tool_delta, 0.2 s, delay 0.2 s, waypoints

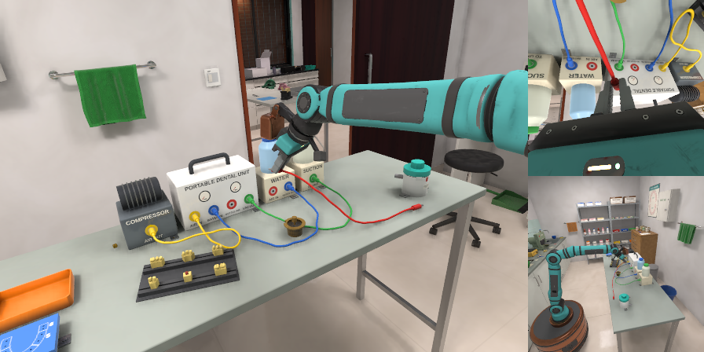R 13 324 809, -46 82 35, -61 0 -79, 13. Camera 496, -3 39 92, 100 8 0

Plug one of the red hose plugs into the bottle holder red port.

R524455592523495529487
